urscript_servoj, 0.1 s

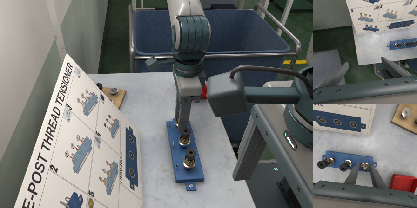R joints 101 12 -108 105 -83 72 -88, 521 27 48, 0 0 -100, -2 -100 0, 40. L joints -26 127 30 111 120 -77 36, 505 404 245, 0 0 -100, 0 -100 0, 128. Torso joints 670. Base. Camera 656 531 555, -9 -75 -66, -99 10 2
servoj([1.7653, 0.2040, -1.8839, 1.8365, -1.4519, 1.2628, -1.5385]) # right
rq_move(175) # right
servoj([-0.4574, 2.2112, 0.5223, 1.9449, 2.0962, -1.3489, 0.6252]) # left
rq_move(0) # left
set_torso([0.670])
set_base([0.000, 0.000, 0.0000])

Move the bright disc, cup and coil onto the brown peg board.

servoj([1.7650, 0.2032, -1.8834, 1.8329, -1.4498, 1.2645, -1.5417]) # right
rq_move(255) # right
set_base([0.000, 0.000, 0.0002])
